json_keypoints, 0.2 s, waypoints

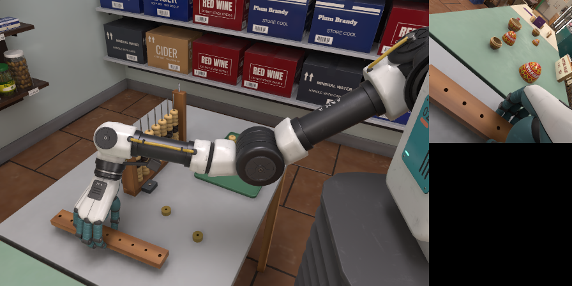R 600 -102 40, -1 0 -100, 26 96 0, 34, tips 16 23 124, 21 72 125, 4 72 125, -12 71 122, -28 69 110. Base. Camera 340 381 650, 4 -82 -57, -100 -8 4
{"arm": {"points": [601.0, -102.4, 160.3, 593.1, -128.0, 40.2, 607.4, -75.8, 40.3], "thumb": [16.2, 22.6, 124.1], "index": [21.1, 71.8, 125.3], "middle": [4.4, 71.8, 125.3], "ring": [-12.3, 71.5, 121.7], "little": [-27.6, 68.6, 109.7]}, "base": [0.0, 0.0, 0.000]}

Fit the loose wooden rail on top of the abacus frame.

{"arm": {"points": [599.5, -111.3, 211.1, 591.6, -129.0, 91.1, 605.8, -92.3, 91.2], "thumb": [17.4, 51.1, 115.8], "index": [20.6, 55.7, 121.5], "middle": [4.7, 63.0, 122.9], "ring": [-12.8, 67.7, 120.9], "little": [-27.5, 68.4, 109.7]}, "base": [0.0, 0.1, 0.000]}
